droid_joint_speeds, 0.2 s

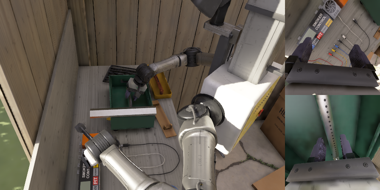R joints 67 17 -84 99 -123 72 -59, 505 51 82, 24 30 -92, 59 71 39, 38. L joints 64 129 -74 137 -70 50 -6, 239 483 249, 40 -23 -89, -20 -97 16, 94. Torso joints 324. Base. Camera -161 768 965, 47 -58 -66, -74 -67 6

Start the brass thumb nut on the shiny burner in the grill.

[0.35, 0.10, 0.11, 0.16, 0.53, 0.27, -0.47, 0.60, 0.00, 0.01, 0.00, 0.00, 0.00, 0.00, 0.00, 0.00, -0.001, 0.000, 0.000, 0.00]
